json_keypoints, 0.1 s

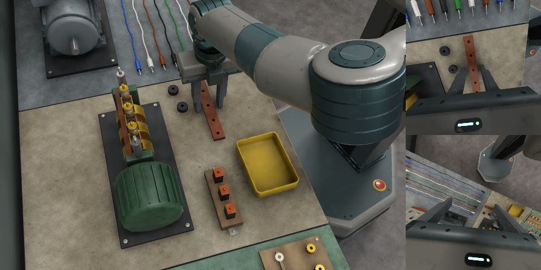R 322 -301 399, 0 0 -100, 0 100 0, 128. L 497 -82 13, 0 0 -100, -96 27 0, 43. Camera 809 380 763, -29 -45 -85, -85 52 2
{"right": {"points": [322.5, -301.1, 518.6, 322.2, -374.7, 398.4, 322.3, -226.7, 398.8]}, "left": {"points": [497.1, -82.0, 132.7, 466.8, -73.2, 12.7, 527.1, -90.4, 12.7]}}

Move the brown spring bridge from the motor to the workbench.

{"right": {"points": [322.5, -301.0, 518.6, 322.3, -374.8, 398.5, 322.5, -226.8, 398.7]}, "left": {"points": [497.1, -82.1, 133.9, 467.0, -73.2, 14.0, 526.9, -90.4, 13.9]}}
